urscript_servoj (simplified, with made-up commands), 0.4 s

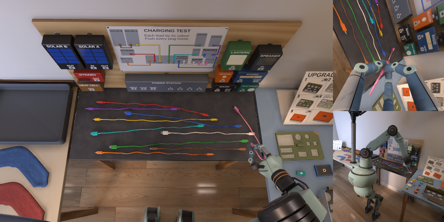R joints 58 39 110 -95 -62 91, 409 -319 916, 76 33 -56, 60 -69 41, 4, tips 0 -14 146, -1 -1 139, -12 7 146. Torso joints 263. Base. Camera 172 38 1877, 35 3 -94, 10 -100 1
servoj([1.0084, 0.6820, 1.9280, -1.6591, -1.0839, 1.5855])
rq_move(248)
set_thumb([0.000, -0.014, 0.146])
set_index([-0.001, -0.001, 0.139])
set_middle([-0.012, 0.007, 0.146])
set_torso([0.263])
set_base([0.000, 0.000, 0.0000])

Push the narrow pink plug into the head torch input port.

servoj([0.8717, 0.7426, 1.8298, -1.4315, -0.9405, 1.6536])
rq_move(255)
set_thumb([0.000, 0.000, 0.139])
set_index([-0.002, -0.003, 0.138])
set_middle([0.002, -0.010, 0.135])
